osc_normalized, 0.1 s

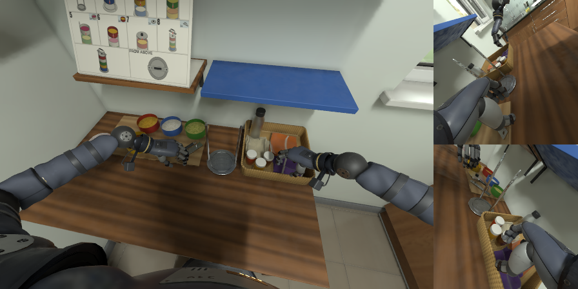R 489 -208 128, 11 9 -99, 71 70 14, 47, tips 15 16 124, 24 78 125, 7 78 126, -10 40 66, -21 39 59. L 458 218 113, 6 -17 -98, -29 94 -18, 40, tips 15 -20 125, 21 -75 125, 4 -75 125, -13 -75 122, -28 -77 109. Base. Head 8 52. Camera 124 11 698, 61 9 -79, 14 -99 0

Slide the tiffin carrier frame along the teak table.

[-0.015, 0.016, 0.011, 0.013, -0.010, -0.069, -0.03, 0.000, 0.000, 0.000, 0.000, 0.000, 0.000, 0.000, 0.000, 0.000, 0.000, 0.000, 0.000, 0.000, 0.000, 0.000, 0.000, 0.000, 0.000, 0.000, 0.000, 0.000, 0.16, 0.000, 0.000, 0.000, 0.000, 0.000, 0.000, 0.000, 0.000, 0.000, 0.000, 0.000, 0.000, 0.000, 0.000, 0.000, 0.000, 0.000, 0.000, 0.000, 0.000]
